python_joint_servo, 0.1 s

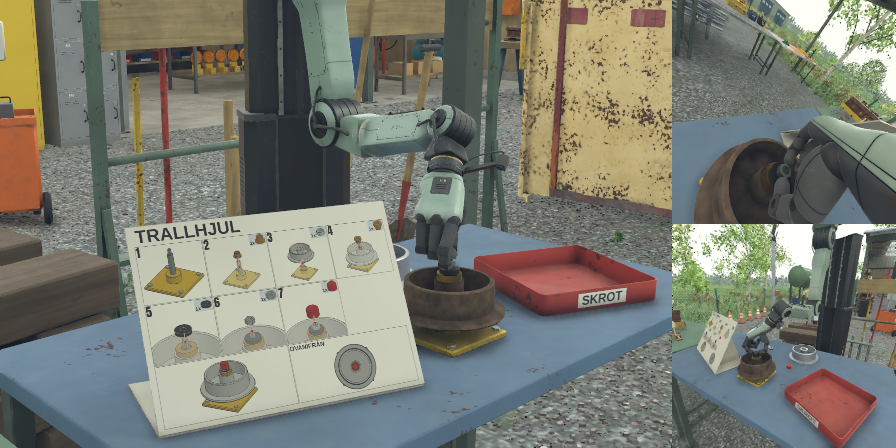R joints -21 5 97 -31 -78 54, 589 97 127, 4 -1 -100, 84 -54 4, 12, tips 22 34 128, 23 79 130, 8 53 89, -13 48 80. Torso joints 827. Base. Camera 2029 -529 614, -93 27 -25, 28 96 0
arm.servo_j([-0.370, 0.089, 1.686, -0.543, -1.358, 0.950])
arm.gripper.move(0.012)
arm.move_thumb(0.022, 0.034, 0.128)
arm.move_index(0.023, 0.079, 0.130)
arm.move_middle(0.008, 0.053, 0.089)
arm.move_ring(-0.013, 0.048, 0.080)
torso.move(0.827)
base.move(0.000, 0.000, 0.000)

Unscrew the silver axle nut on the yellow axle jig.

arm.servo_j([-0.426, 0.177, 1.577, -0.650, -1.549, 1.253])
arm.move_middle(0.008, 0.052, 0.089)
